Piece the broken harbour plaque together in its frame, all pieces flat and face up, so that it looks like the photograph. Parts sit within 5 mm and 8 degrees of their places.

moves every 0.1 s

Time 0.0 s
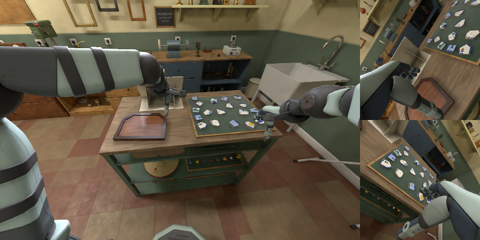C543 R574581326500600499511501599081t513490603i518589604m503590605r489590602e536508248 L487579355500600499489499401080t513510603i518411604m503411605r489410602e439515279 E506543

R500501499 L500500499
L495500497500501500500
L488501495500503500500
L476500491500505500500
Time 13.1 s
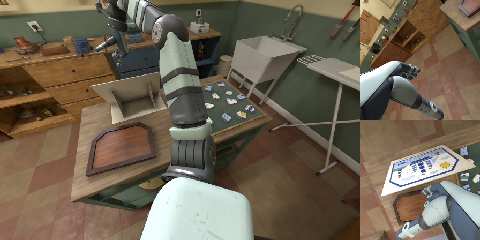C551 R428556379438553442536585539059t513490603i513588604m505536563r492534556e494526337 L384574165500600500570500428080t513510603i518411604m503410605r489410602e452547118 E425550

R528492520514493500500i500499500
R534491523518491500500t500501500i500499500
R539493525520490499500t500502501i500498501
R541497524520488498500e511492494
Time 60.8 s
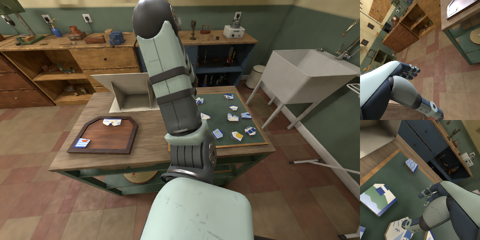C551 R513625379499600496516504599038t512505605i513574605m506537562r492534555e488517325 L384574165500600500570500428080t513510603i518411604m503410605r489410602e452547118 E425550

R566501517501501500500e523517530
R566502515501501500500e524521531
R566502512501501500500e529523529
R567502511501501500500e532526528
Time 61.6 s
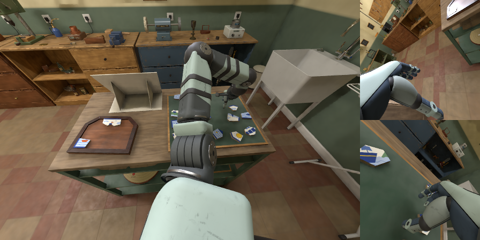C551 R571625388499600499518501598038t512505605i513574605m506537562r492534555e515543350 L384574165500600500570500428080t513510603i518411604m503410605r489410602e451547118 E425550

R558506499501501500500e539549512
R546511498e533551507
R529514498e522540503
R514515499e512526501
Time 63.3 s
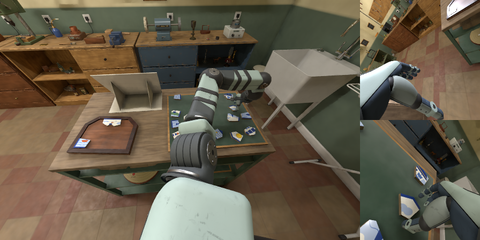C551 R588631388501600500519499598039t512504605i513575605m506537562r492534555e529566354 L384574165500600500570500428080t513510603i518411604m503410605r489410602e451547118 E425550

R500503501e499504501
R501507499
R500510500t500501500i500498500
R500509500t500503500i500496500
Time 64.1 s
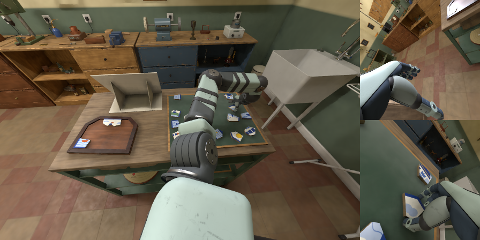C551 R588635389501600501519499598035t512506605i513571605m505537562r492533555e529567354 L384574165500600500570500428080t513510603i518411604m503410605r489410602e451547118 E425550

Rt500501500i500498500
Rt500505500i500495500
R500501499t500508500
Rt500504500i500495500
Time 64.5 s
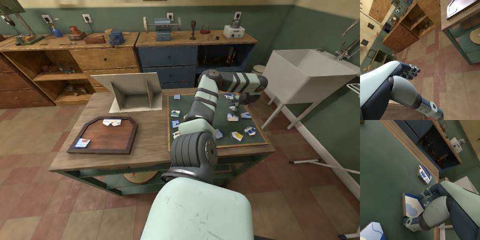C551 R588635389501600501519499598031t512509605i513568605m505537562r492534555e529567354 L384574165500600500570500428080t513510603i518411604m503410605r489410602e451547118 E425550

Rt500504500i500495500
Rt500501500i500497500
Rt501507499i501493499m500500498r500500498
Rt501511499i501489499m500500497
Rr500500497
Rt501513498i501488498m500500497
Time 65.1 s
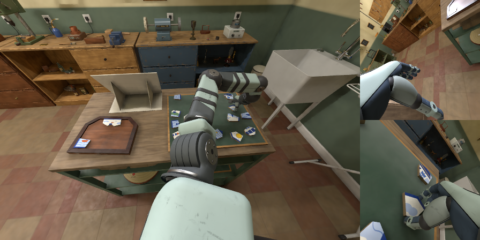C551 R588635389501600501519499598027t513511605i513566605m505537560r492534553e529567354 L384574165500600500570500428080t513510603i518411604m503410605r489410602e451547118 E425550

Rr500500498
Rm500500497r500500498
Rr500500498
hold
Rm500500498r500500498
hold
Re501495499
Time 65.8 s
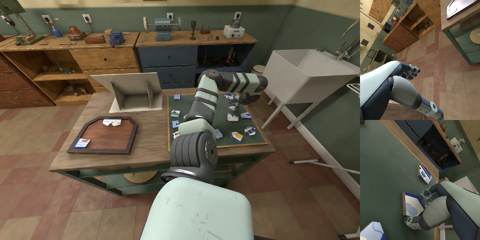C551 R588635389501600501519499598027t513512604i513566605m505537555r492534550e529567354 L384574165500600500570500428080t513510603i518411604m503410605r489410602e451547118 E425550

R500498500m500500498r500501498
R501490500e502493499
R497482501500501501500e497487499
R483476504500502501500
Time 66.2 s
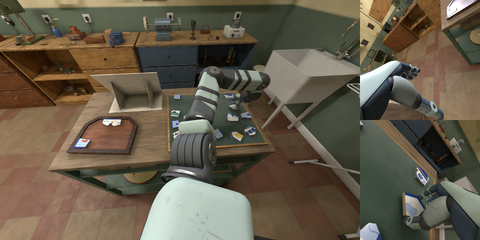C551 R588631389500600501520499598027t513512604i513566605m505537553r492535547e529563353 L384574165500600500570500428080t513510603i518411604m503410605r489410602e451547118 E425550

R467475507501502500500t500512498m500501499r499501499
R449484510501503499500
R436494510500504499500
R430499507500504500500
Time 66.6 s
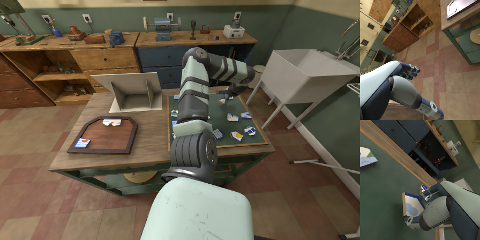C551 R571624393501600502523498597028t512512604i513566605m505538553r491536547e510546352 L384574165500600500570500428080t513510603i518411604m503410605r489410602e451547118 E425550

R430501502501505500500
R431500498501505500500
R432499494501504500500
R432500491501504499500
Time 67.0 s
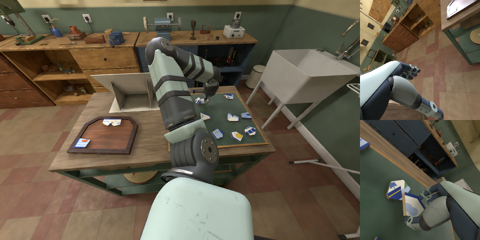C551 R536624393502600504531496595028t512512604i513566605m505538552r491536546e482538342 L384574165500600500570500428080t513510603i518411604m503410605r489410602e451547118 E425550

R432500489501505499500e435502459
R432500487501505500500e438507452
R433500485501504500500e445509446
R434499483500504500500
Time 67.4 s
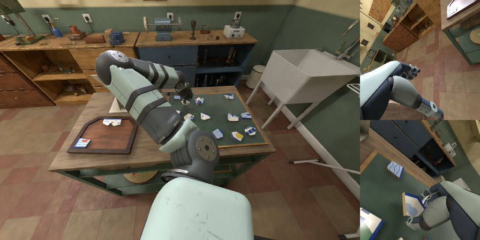C551 R507624387503600505537494593028t512512604i513566605m505538552r491536546e456541322 L384574165500600500570500428080t513510603i518411604m503410605r489410602e452547118 E425550

R434499481501505500500
R435500480501505500500
R435500479501505500500
R435499478501505500500e486511446
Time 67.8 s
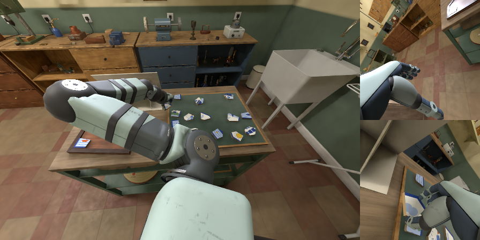C551 R478624378504600506544493590028t512512604i513566605m505538552r491536546e443544296 L384574165500600500570500428080t513510603i518411604m503410605r489410602e452547118 E425550

R435500477501504500500e494503455
R436501476501504500500e504488469
R437500476501504500500e509480482
R437500475501504500500e509483492
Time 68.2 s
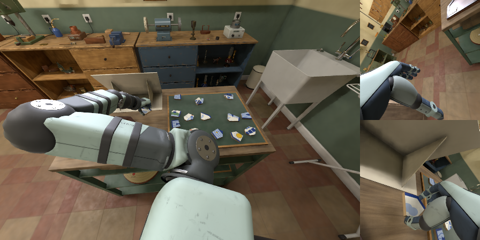C551 R449624368506600508549491586028t512512604i513566605m505538552r491536546e443542281 L384574165500600500570500428080t513510603i518411604m503410605r489410602e452547118 E425550

R439501476501505500500e505490500
R446505478501504500500e501498507
R457510483501503500500e498504510
R475514490e496508511
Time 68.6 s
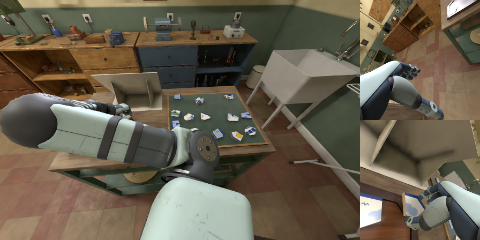C551 R425626359507599509554488583028t512512604i513566605m505538552r491536546e443540283 L384574165500600500570500428080t513510603i518411604m503410605r489410602e452547118 E425550

R489515496500501501500e496507509
Re498504505
R501503500
hold
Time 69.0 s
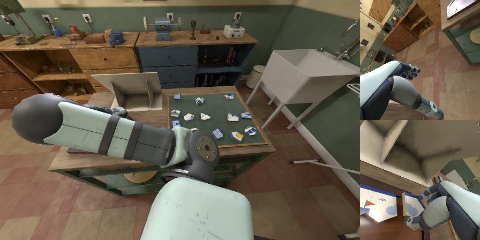C551 R422630357506599509555489583028t512512604i513566605m505538552r491536546e442542285 L384574165500600500570500428080t513510603i518411604m503410605r489410602e452547118 E425550

hold
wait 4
R501503501
R501505501501500500500
R501506500
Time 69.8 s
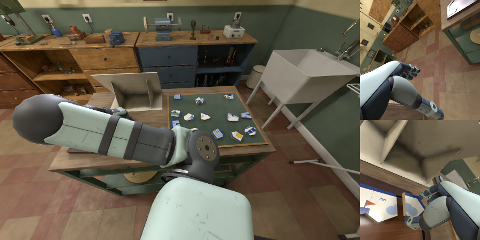C551 R422630358506599510555488583028t512512604i513566605m505538552r491536546e442543285 L384574165500600500570500428080t513510603i518411604m503410605r489410602e452547118 E425550

R501507500t502512499
R501508500
R501508500
R500507501
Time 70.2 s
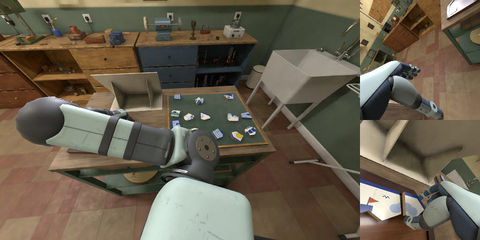C551 R422633357506599510555488583028t513512604i513566605m505538552r491536546e441545286 L384574165500600500570500428080t513510603i518411604m503410605r489410602e452547118 E425550

R500506502
R500504503
R500502504
R500501503
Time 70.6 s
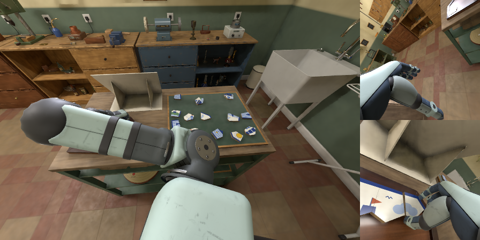C551 R421635358506599510555488583028t513511605i513565605m505538552r491536546e441546287 L384574165500600500570500428080t513510603i518411604m503410605r489410602e452547118 E425550

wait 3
Rt501507500i501494500
Rt500501500i500501500
Rt500499500
R501501501i500501500
Ri500501500
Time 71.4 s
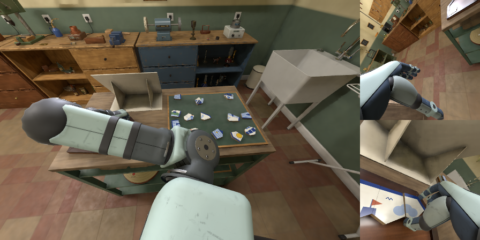C551 R421635359506599510555488583031t512509605i513567605m505538552r491536546e441546287 L384574165500600500570500428080t513510603i518411604m503410605r489410602e452547118 E425550

Rt501500500
Rt501496500i500504500
hold
hold
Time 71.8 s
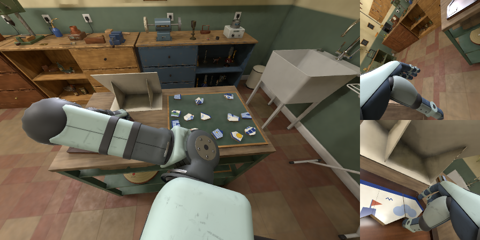C551 R421635359506599510555488583036t512505605i513570605m505538552r491536546e441546287 L384574165500600500570500428080t513510603i518411604m503410605r489410602e452547118 E425550

Rt500500499i500502500m500499504r500499504
Rt500501500m500500505r501498505
Rm500500505r501498507
Rt500501500m500500505
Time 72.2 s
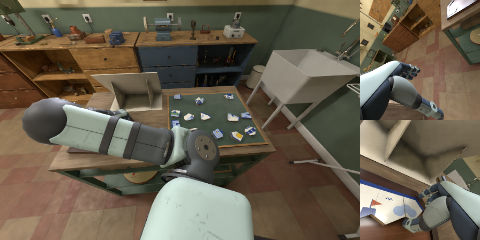C551 R421635359506599510555488583036t513506604i513571605m505538558r492534553e441546287 L384574165500600500570500428080t513510603i518411604m503410605r489410602e452547118 E425550

Rm500499504r500500504
Rm500499504
R501497500
R501489499499500500500
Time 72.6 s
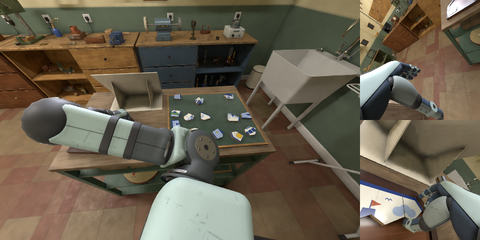C551 R421635359506599510555488583035t513507604i513571605m505536562r492534555e441546287 L384574165500600500570500428080t513510603i518411604m503410605r489410602e452547118 E425550

R508481501498498501500
R520476506497494501500
R535479512497489501500i500501500
R550488517497484500500e521467511
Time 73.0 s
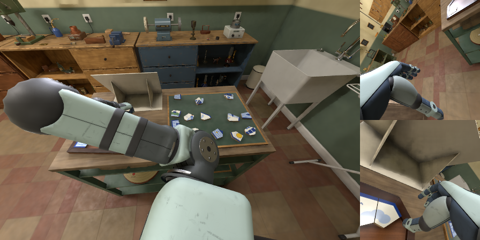C551 R432625362504600507545492589035t513507604i513572605m505536562r492534555e446536286 L384574165500600500570500428080t513510603i518411604m503410605r489410602e452547118 E425550

R558496521498481499500t500499500e522471519
R559501522498479499500e521478523
R557502523498477500500i500501500e522482530
R554501525498475500500
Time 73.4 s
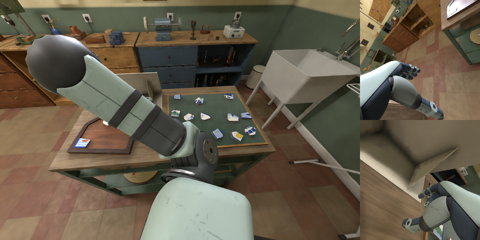C551 R457624372503600504513496599036t513506604i513573605m505536562r492534555e456525297 L384574165500600500570500428080t513510603i518411604m503410605r489410602e452547118 E425550

R552501527498473500500t500499500
R549501528498471500500
R545501530499470500500t500499500i500501500
R540501531499468500500
